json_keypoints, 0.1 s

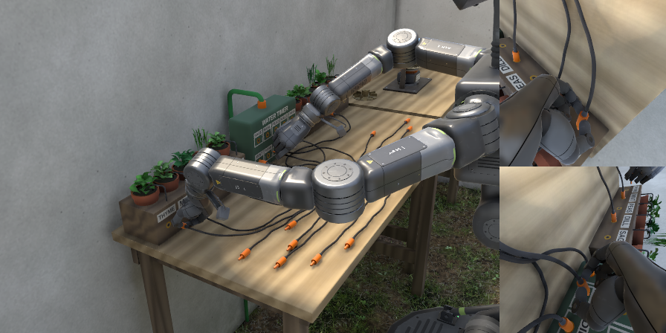R 624 48 847, 63 -8 -77, 0 100 -9, 3, tips 17 34 106, 19 58 109, 7 45 62, -10 43 56, -22 42 51. L 624 524 851, 63 39 -67, 0 87 50, 3, tips 18 -33 106, 19 -58 108, 7 -45 63, -10 -43 56, -22 -42 51. Base. Camera -141 1270 1524, 53 -73 -44, -83 -56 -6
{"right": {"points": [548.2, 57.3, 939.7, 624.1, 37.0, 848.3, 624.1, 59.5, 846.1], "thumb": [17.4, 33.7, 106.2], "index": [19.0, 57.9, 108.6], "middle": [6.7, 44.7, 62.5], "ring": [-10.2, 42.9, 56.1], "little": [-22.2, 41.7, 50.7]}, "left": {"points": [548.6, 477.3, 931.8, 624.4, 533.7, 857.0, 624.5, 513.5, 845.4], "thumb": [18.1, -33.4, 106.3], "index": [18.6, -58.1, 107.8], "middle": [6.5, -45.3, 63.4], "ring": [-9.9, -43.0, 56.1], "little": [-21.8, -41.6, 51.2]}, "base": [0.0, 0.0, 0.000]}

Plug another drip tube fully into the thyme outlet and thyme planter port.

{"right": {"points": [558.8, 57.6, 923.1, 635.0, 39.0, 831.7, 634.9, 59.0, 829.8], "thumb": [18.3, 41.6, 102.3], "index": [20.0, 49.5, 104.0], "middle": [6.7, 44.2, 62.7], "ring": [-10.3, 43.1, 56.0], "little": [-21.9, 41.7, 50.5]}, "left": {"points": [559.5, 477.0, 914.7, 635.3, 532.1, 839.1, 635.2, 514.8, 829.0], "thumb": [18.0, -36.3, 104.5], "index": [19.3, -54.0, 105.7], "middle": [6.6, -44.5, 63.0], "ring": [-10.0, -43.1, 55.7], "little": [-21.1, -40.8, 52.0]}, "base": [0.1, 0.0, 0.000]}
